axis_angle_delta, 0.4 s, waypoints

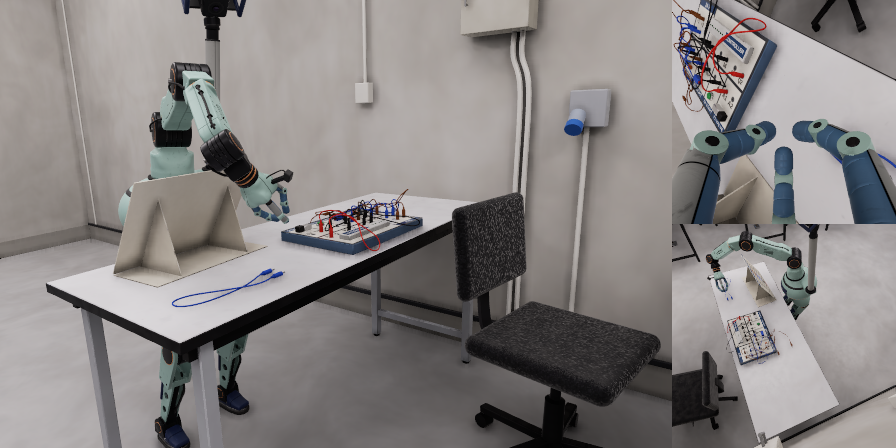R 577 -80 911, -2 69 -72, 1 -72 -69, 19, tips 0 -17 147, 15 9 147, -15 9 147. Base. Camera 1479 -935 1174, -63 74 -23, 77 64 -3

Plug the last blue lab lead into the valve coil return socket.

position: 0.0 0.0 0.0; gripper: 1.8; thumb: 0.0 -0.1 0.0; index: 0.1 -0.1 0.0; middle: 0.0 0.0 0.0
base: 0.2 -5.5 -0.2
